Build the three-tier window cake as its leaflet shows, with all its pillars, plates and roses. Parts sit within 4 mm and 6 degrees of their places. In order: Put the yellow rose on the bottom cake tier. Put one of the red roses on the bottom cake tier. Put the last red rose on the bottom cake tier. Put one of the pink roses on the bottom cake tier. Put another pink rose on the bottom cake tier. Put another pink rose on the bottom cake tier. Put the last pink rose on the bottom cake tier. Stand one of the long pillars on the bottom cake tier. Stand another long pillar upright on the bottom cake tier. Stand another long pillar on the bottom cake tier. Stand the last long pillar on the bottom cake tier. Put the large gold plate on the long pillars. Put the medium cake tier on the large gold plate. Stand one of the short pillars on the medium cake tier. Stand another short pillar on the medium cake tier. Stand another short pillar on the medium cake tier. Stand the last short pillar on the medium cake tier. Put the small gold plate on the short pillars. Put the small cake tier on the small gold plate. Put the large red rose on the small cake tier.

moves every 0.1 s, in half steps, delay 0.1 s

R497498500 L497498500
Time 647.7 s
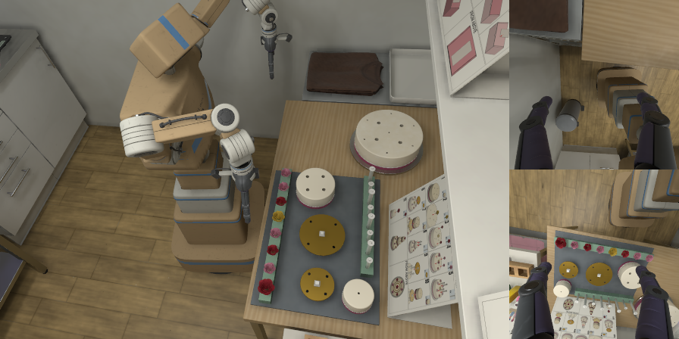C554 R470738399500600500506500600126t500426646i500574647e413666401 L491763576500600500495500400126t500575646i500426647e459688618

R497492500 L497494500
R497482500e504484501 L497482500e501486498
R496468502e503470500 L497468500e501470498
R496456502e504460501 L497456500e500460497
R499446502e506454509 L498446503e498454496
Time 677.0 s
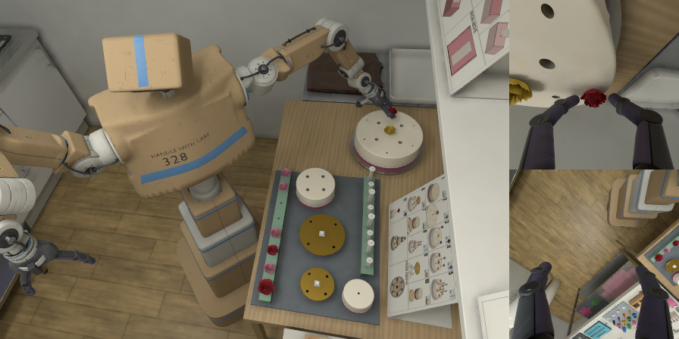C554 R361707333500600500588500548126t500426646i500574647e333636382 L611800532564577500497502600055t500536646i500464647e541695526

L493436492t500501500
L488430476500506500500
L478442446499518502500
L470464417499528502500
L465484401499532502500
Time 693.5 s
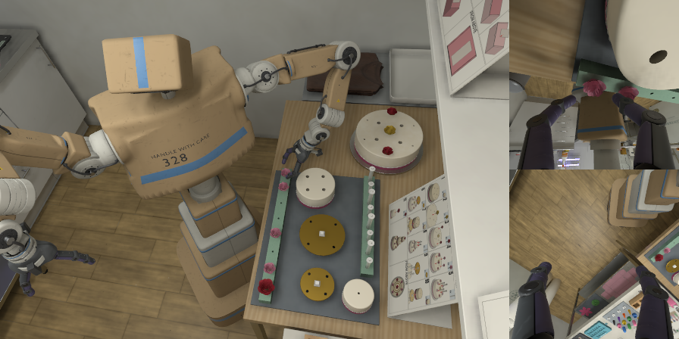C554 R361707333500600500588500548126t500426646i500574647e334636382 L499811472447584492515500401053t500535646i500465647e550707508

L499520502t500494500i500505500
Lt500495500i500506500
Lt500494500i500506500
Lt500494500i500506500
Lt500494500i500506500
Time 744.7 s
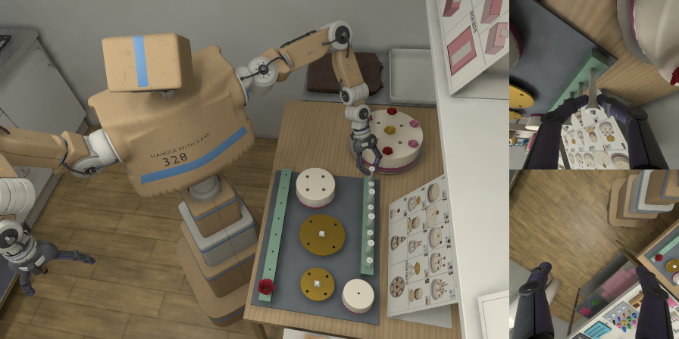C554 R361707333500600500588500548126t500426646i500574647e333636381 L578801458524585453589500545008t500511645i500486645e545696520

L497460500
L498442503i500514495
L499430502
L504416508500492500500
L511406518500480500500
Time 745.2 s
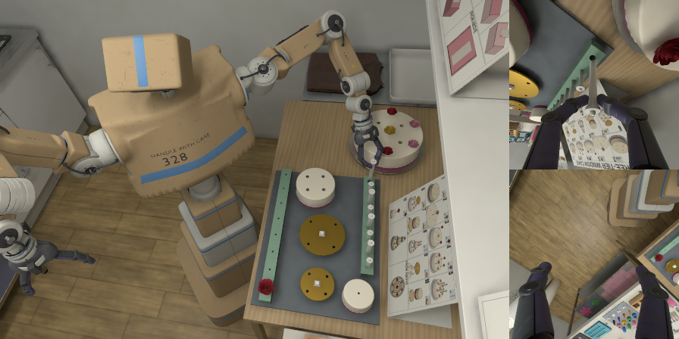C554 R361707333500600500588500548126t500426646i500574647e333636381 L578785459525585453588500547008t500511645i500486646e538689528

L524410538500472500500
L538424556500468500500e460478533
L547450570499466502500
L554470581500464500500
L558486586500464500500
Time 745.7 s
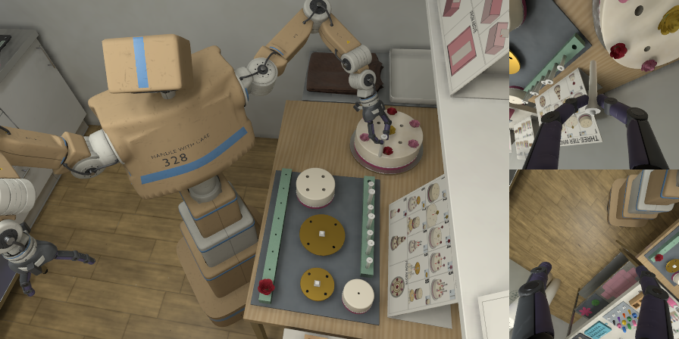C554 R361707333500600500588500548126t500426646i500574647e333636382 L589769475537585463571500571008t500511645i500486646e529683536

L561492586500464500500
L558496586500464500500
L556496585501464498500
L556496585501466498500
L558498586501466498500e512516494
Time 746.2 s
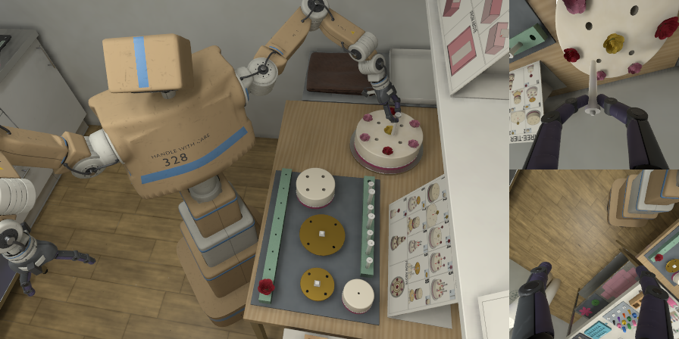C554 R361707333500600500588500548126t500426646i500574647e333636381 L608768501548585478541500591008t500511645i500486646e528683536

L554504578501470498500
L547512570501476498500
L534520551501486498500
L515524524
L502516507
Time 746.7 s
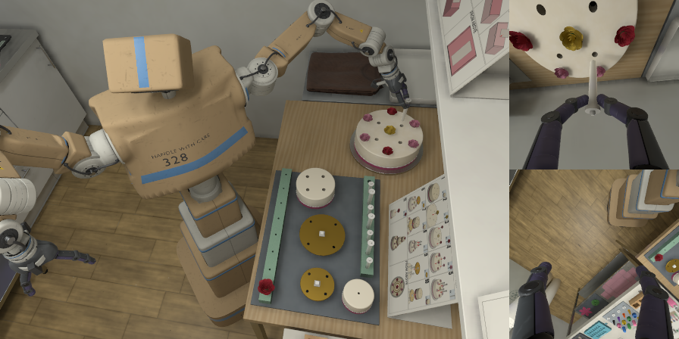C554 R361707333500600500588500548126t500426646i500574647e334637381 L617773514550585485528500596008t500511645i500486646e533687534

L498504503
hold
hold
L500506500499500502500
L502516501498500503500
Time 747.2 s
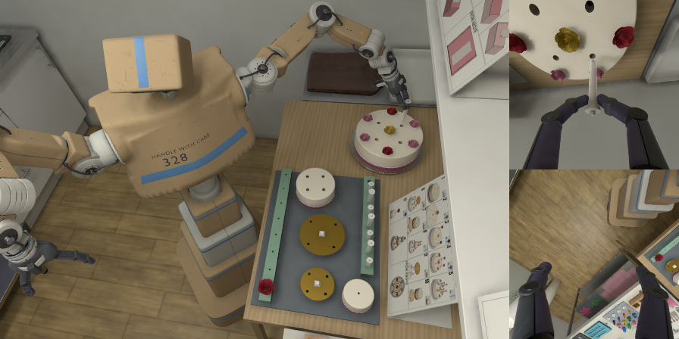C554 R361707333500600500588500548126t500426646i500574647e334636381 L617775514550585485528500596008t500511645i500486646e533688533

L500520503
L497520500497500500500
L497520500
L496518502
L496524502
